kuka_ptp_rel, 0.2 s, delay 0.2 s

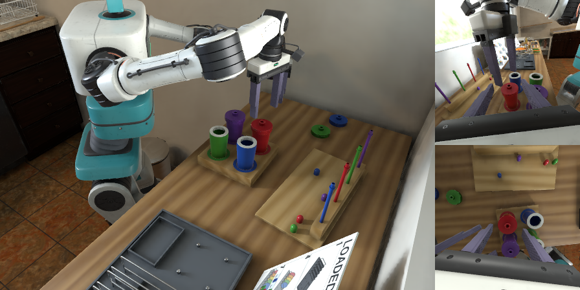R joints 116 32 -109 94 -68 84 114, 478 -149 1043, 0 0 -100, -84 -54 0, 82. L joints 68 13 -60 54 -52 81 -81, 504 -86 1045, -36 -88 -31, -92 38 0, 78. Torso joints 385. Base. Camera 195 -978 1578, 13 77 -62, 99 -16 1

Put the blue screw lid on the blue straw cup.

R: PTP_REL {A1 0.02, A2 0.07, A3 0.00, A4 0.05, A5 -0.01, A6 0.02, A7 -0.01}
SET_base({forward 0.0, left 0.0, turn_left -3.08})
